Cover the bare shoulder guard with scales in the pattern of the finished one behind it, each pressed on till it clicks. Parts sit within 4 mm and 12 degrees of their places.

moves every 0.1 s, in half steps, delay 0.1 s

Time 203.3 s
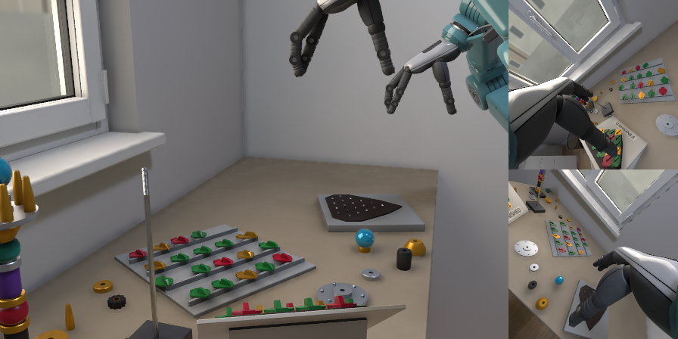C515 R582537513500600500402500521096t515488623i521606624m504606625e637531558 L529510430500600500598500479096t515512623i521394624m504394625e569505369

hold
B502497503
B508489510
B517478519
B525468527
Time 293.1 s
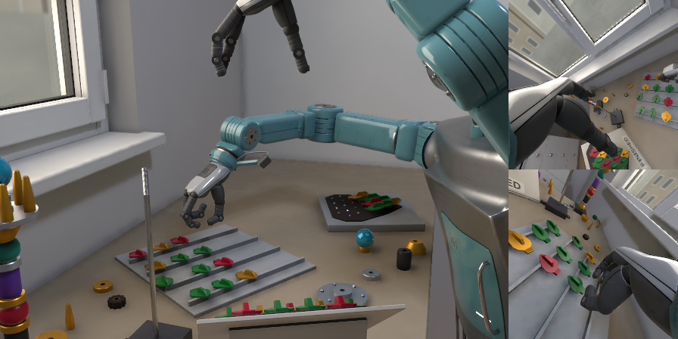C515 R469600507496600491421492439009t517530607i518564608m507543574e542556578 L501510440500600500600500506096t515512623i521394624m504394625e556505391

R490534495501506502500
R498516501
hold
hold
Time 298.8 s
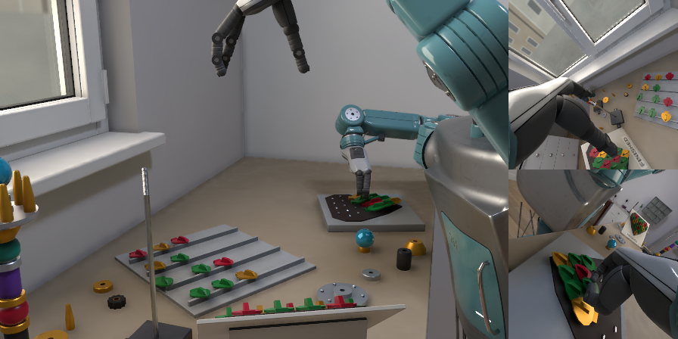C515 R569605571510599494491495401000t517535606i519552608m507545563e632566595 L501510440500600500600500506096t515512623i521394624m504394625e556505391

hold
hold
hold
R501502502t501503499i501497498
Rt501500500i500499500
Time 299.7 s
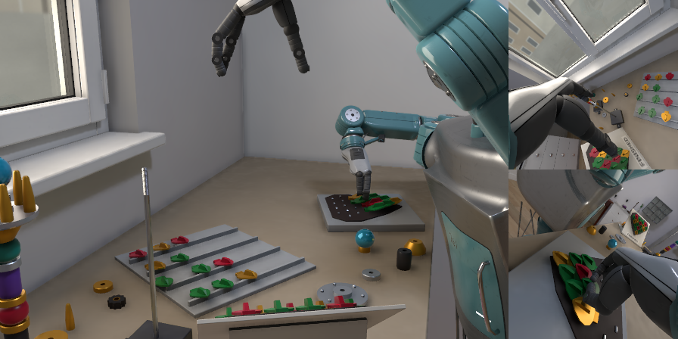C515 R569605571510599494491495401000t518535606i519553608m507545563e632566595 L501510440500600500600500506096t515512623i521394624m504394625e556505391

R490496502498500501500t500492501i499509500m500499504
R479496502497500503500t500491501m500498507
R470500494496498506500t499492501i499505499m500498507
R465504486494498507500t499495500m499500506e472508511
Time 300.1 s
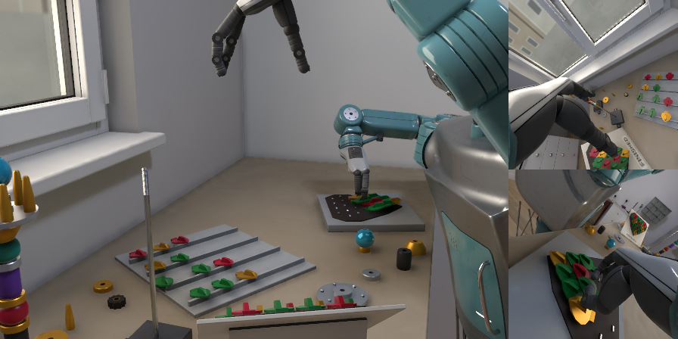C515 R567605571509599493491494401008t518529606i518561608m507543566e630566596 L501510440500600500600500506096t515512623i521394624m504394625e556505391

R475504484494500507500t499499500m499501505
R489506487495500504500t500504500
R497512493497500503500t500506500
R499520498t501506498
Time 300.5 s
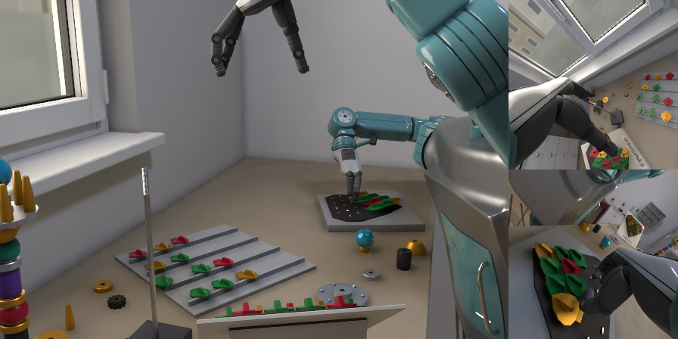C515 R561606568505599490492490401012t517526606i518562608m506543573e627567597 L501510440500600500600500506096t515512623i521394624m504394625e556505391

R500524500t500504500
R500526500
R500528500
R499530498
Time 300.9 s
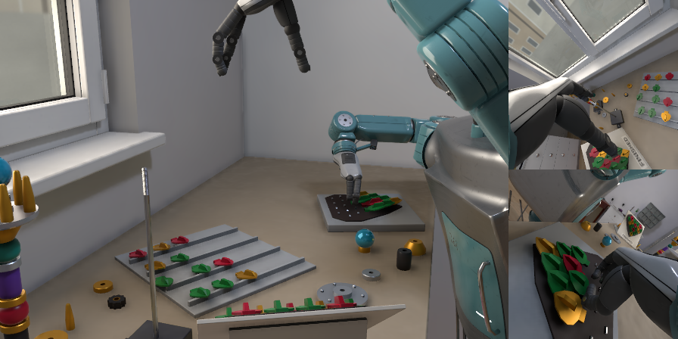C515 R561608569504599490492490401006t517531603i518562608m506543574e627567597 L502510440500600500600500506096t515512623i521394624m504394625e556505391

R500530496t500500505
R500528496
Rt500499507
Rt500497508
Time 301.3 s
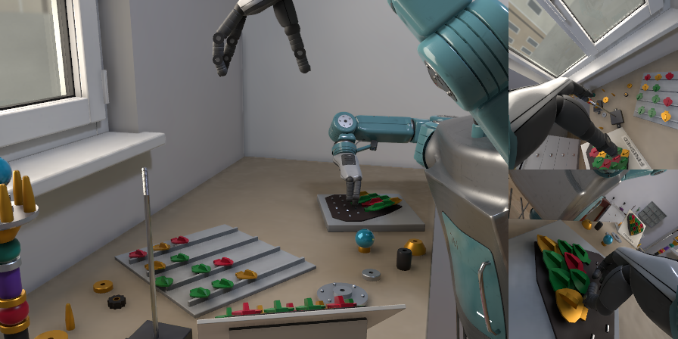C515 R561609569504599491492491401003t517534601i518562608m506543574e627567597 L501510440500600500600500506096t515512623i521394624m504394625e556505391

Rt500496509
R500514496t500493509i500502500
R500490496t500492510
R495462491t500491509
R485436484497504499500t500492506e479496508
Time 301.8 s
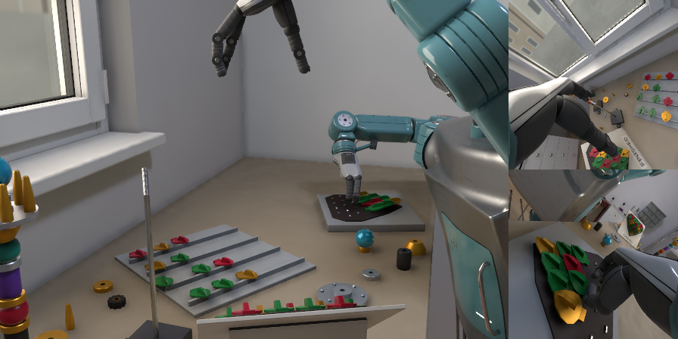C515 R561607568504599490492490401006t518532606i518564608m506543574e627567597 L501511439500600500600500506096t515512623i521394624m504394625e556505391

R466432466498510501500t500500498e466494513
R442452445500514500500t500503495e445492519
R427476432500516500500
R419490428500518500500
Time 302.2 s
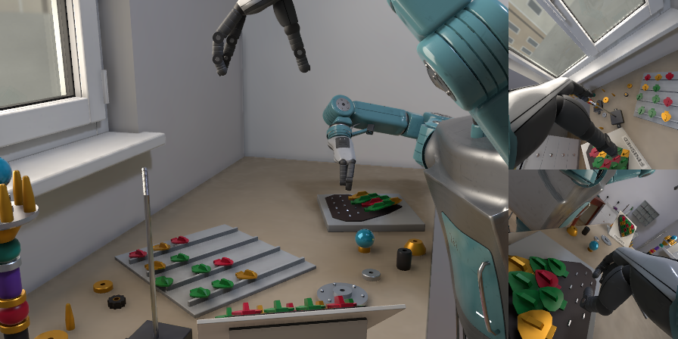C515 R554596562504599489486490401011t518528609i518564608m506543574e620565600 L501510440500600500600500506096t515512623i521394624m504394625e557505391

R418498426498520501500t500501499
R418500427498522501500
R420502426501524502500
R420502426501524502500
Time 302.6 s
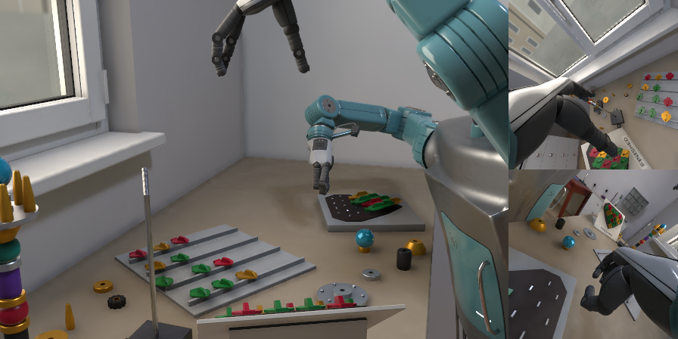C515 R537594547503599489472490404009t518530606i518564608m506543574e603562603 L501510440500600500600500506096t515512623i521394624m504394625e557505391

R418500427501524502500
R418500427501524502500
R418502427499526503500
R418502427499526503500
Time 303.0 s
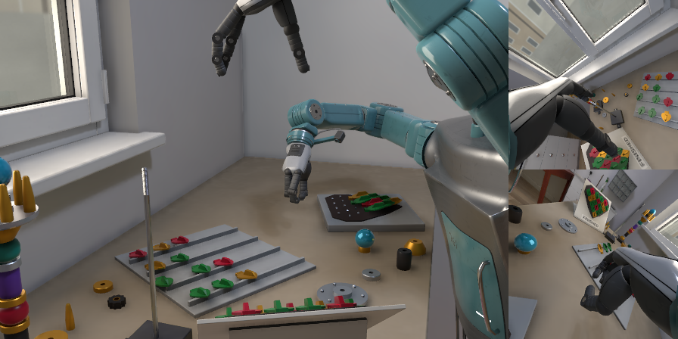C515 R520594531501599490457491410009t518530606i518564608m506543574e584559602 L501510440500600500600500506096t515512623i521394624m504394625e557505391

R418502427501526502500e405484466
R418502427501524502500e406478457
R416500427501524502500e407482448
R416500427501524502500e412488444
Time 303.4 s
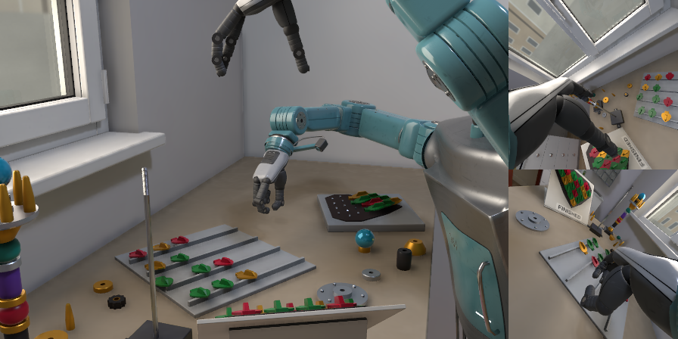C515 R503594516499599490442491419009t518530606i518564608m506543574e564555595 L501510440500600500600500506096t515512623i521394624m504394625e556505391

R416502427501524502500e415486436
R416502427501524502500
R419504428501522502500
R419512428501520504500
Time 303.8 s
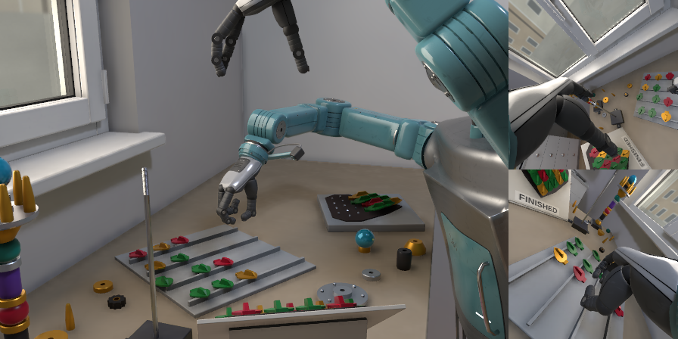C515 R486594500498600491429492430009t518530606i518564608m506543574e546552581 L501510440500600500600500506096t515512623i521394624m504394625e556505391

R426526436501518504500
R439542448501514502500
R457548467501512502500e472514455
R477546485501508502500e487510477
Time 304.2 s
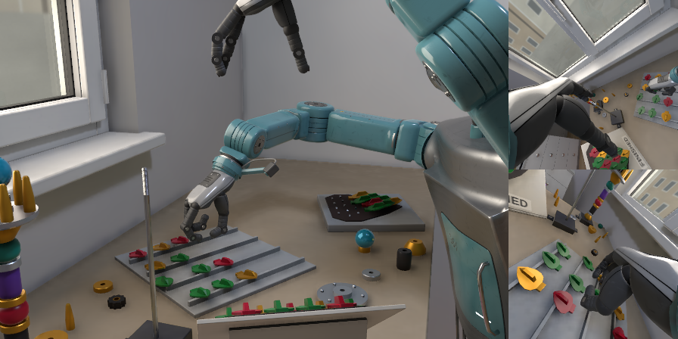C515 R472599487496600491421491439009t518530606i518564608m506543574e534553566 L501510440500600500600500506096t515512623i521394624m504394625e556505391

R492532497501506502500e495510491
hold
R498506501
hold
